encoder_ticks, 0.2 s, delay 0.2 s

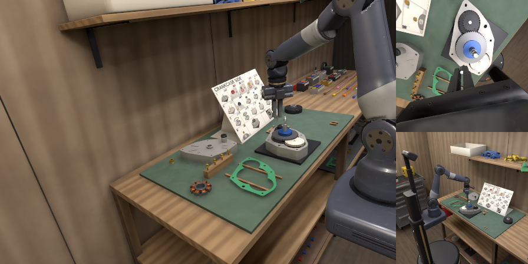R joints 20 26 90 0 64 25, 458 -144 188, 0 0 -100, -71 -70 0, 8. Torso joints 529. Base. Camera -8 766 581, 66 -64 -40, -73 -67 -13
2274,2344,3070,2048,2778,2338,8,529,0,0,2048

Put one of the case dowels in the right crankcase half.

2243,2347,3167,2047,2678,2369,6,529,0,0,2048
